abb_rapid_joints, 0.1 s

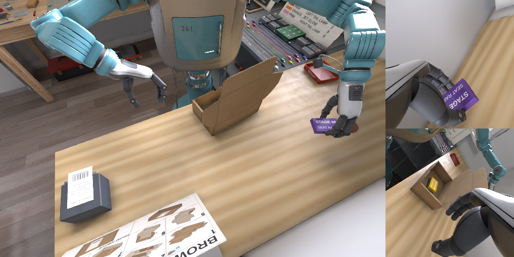R joints 89 48 -65 98 111 -76 -68, 511 -152 973, 26 11 -96, -36 93 1, 56, tips 16 11 124, 22 82 125, 4 82 125. L joints 54 70 -39 105 61 -62 27, 559 396 895, 4 -1 -100, -100 5 -4, 45, tips 15 -16 124, 21 -75 125, 4 -75 125. Torso joints 226. Base. Camera 871 2 1369, -54 -4 -84, -1 100 -4
T_ROB_R: MoveAbsJ [89.2,47.5,-65.2,98.3,110.6,-76.3,-67.7], vmax, fine, tool0;
T_ROB_R: g_MoveTo 56.4;
T_ROB_R: Set_thumb [15.6,10.9,124.4];
T_ROB_R: Set_index [21.6,82.3,125.3];
T_ROB_R: Set_middle [4.3,82.4,125.5];
T_ROB_L: MoveAbsJ [54.1,70.3,-39.3,104.8,60.9,-62.2,26.9], vmax, fine, tool0;
T_ROB_L: g_MoveTo 44.6;
T_ROB_L: Set_thumb [14.6,-15.6,124.4];
T_ROB_L: Set_index [20.7,-75.1,125.5];
T_ROB_L: Set_middle [3.9,-75.5,125.2];
Set_torso [226.1];
Set_base [0.0,0.0,0.0];

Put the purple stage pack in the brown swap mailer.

T_ROB_R: MoveAbsJ [89.4,47.2,-65.2,97.4,111.0,-77.4,-68.9], vmax, fine, tool0;
T_ROB_R: g_MoveTo 56.9;
T_ROB_R: Set_thumb [15.4,11.2,124.4];
T_ROB_R: Set_index [21.6,82.5,125.3];
T_ROB_R: Set_middle [4.3,82.6,125.5];
T_ROB_L: MoveAbsJ [51.4,80.5,-36.3,112.3,75.3,-59.5,17.3], vmax, fine, tool0;
T_ROB_L: g_MoveTo 29.9;
T_ROB_L: Set_thumb [15.5,-35.5,120.6];
T_ROB_L: Set_index [20.4,-62.7,123.4];
T_ROB_L: Set_middle [4.1,-68.1,123.3];
